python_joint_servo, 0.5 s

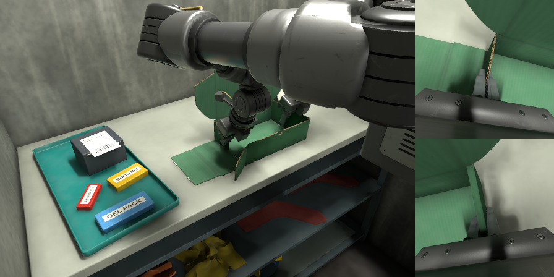R joints 92 8 -122 99 -59 -27 -2, 553 -93 29, 40 -1 -91, 3 -100 3, 10. L joints 88 18 -118 107 -63 -43 0, 555 150 34, 54 3 -84, 5 -100 0, 2. Torso joints 789. Base. Camera -79 560 523, 74 -40 -54, -50 -86 -4
right.servo_j([1.597, 0.141, -2.122, 1.722, -1.034, -0.465, -0.043])
right.gripper.move(0.010)
left.servo_j([1.531, 0.314, -2.061, 1.869, -1.101, -0.743, 0.001])
left.gripper.move(0.002)
torso.move(0.789)
base.move(0.000, 0.000, 0.000)

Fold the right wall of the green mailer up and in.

right.servo_j([1.548, 0.109, -2.148, 1.656, -1.021, -0.486, -0.062])
right.gripper.move(0.008)
left.servo_j([1.531, 0.318, -2.057, 1.861, -1.087, -0.727, -0.024])
left.gripper.move(0.000)
torso.move(0.787)
